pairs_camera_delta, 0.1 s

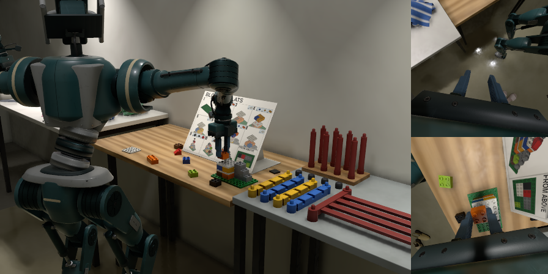R 65 60 1544, 1 96 28, 75 -19 63, 30. L -843 -235 1783, 35 90 25, -4 28 -96, 40. Base. Camera 584, -1 -96 -28

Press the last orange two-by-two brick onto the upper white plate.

R: position x=-1 y=+5 z=+1 rotation rx=-0.1 ry=-0.2 rz=-0.1 grip=-30 | L: position x=+0 y=+0 z=+0 | base forward=+0 left=+0 turn_left=+0.0
